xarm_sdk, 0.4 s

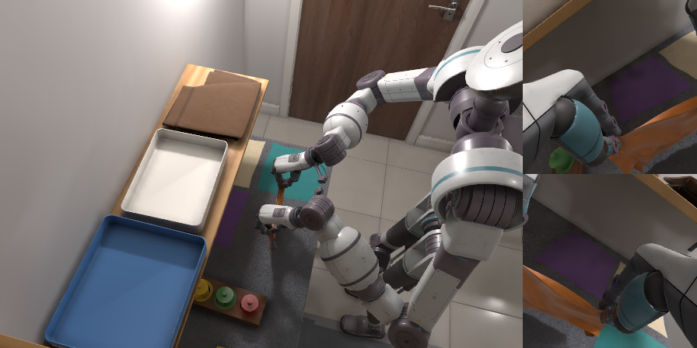R 509 -25 168, 11 2 -99, 99 0 11, 0, tips 20 44 154, 31 58 153, 5 57 153. L 514 168 171, 11 -2 -99, -99 0 -11, 0, tips 22 -39 152, 30 -56 153, 6 -56 151. Base. Camera 420 898 1522, 10 -57 -82, -97 -23 4
right.set_servo_cartesian([509.4, -25.0, 167.6, 173.8, -1.3, 89.9])
right.set_gripper_position(0)
right.move_thumb(20.1, 44.0, 153.9)
right.move_index(31.1, 58.1, 153.5)
right.move_middle(4.7, 56.6, 152.5)
left.set_servo_cartesian([514.4, 167.5, 170.6, -173.5, -1.3, -90.1])
left.set_gripper_position(0)
left.move_thumb(21.7, -39.3, 152.1)
left.move_index(30.1, -56.3, 152.8)
left.move_middle(6.5, -55.5, 151.4)
base.move(0.0, 0.0, 0.0)

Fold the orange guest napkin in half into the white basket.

right.set_servo_cartesian([512.3, -23.0, 176.7, 172.9, -1.6, 89.9])
right.move_thumb(24.8, 78.1, 139.9)
right.move_index(27.9, 40.2, 145.1)
right.move_middle(6.6, 49.9, 149.0)
left.set_servo_cartesian([517.1, 169.3, 179.6, -172.9, -1.6, -90.2])
left.move_thumb(24.2, -65.5, 142.7)
left.move_index(28.5, -41.8, 145.2)
left.move_middle(6.9, -51.3, 149.1)
base.move(0.0, -0.1, 0.0)
